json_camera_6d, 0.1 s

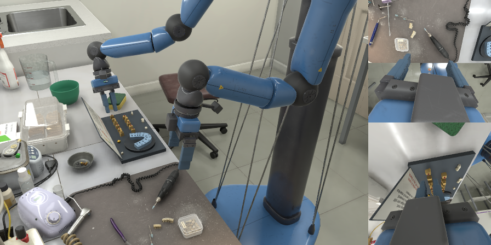R -281 -52 1314, 21 97 16, 89 -25 38, 19. L -14 82 907, -16 86 48, -27 -51 82, 94. Base. Camera 716, -1 -85 -53
{"right": {"position": [-0.281, -0.052, 1.314], "rotation": [-0.406, -0.065, 0.912, 0.891, -0.252, 0.379], "gripper": 0.019}, "left": {"position": [-0.014, 0.082, 0.907], "rotation": [-0.948, 0.000, -0.318, -0.274, -0.509, 0.816], "gripper": 0.094}, "base": [0.000, 0.000, 0.000]}

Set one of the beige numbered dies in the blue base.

{"right": {"position": [-0.281, -0.045, 1.320], "rotation": [-0.409, -0.076, 0.909, 0.891, -0.249, 0.380], "gripper": 0.019}, "left": {"position": [-0.014, 0.082, 0.907], "rotation": [-0.948, 0.002, -0.319, -0.275, -0.511, 0.814], "gripper": 0.094}, "base": [0.000, 0.000, 0.000]}
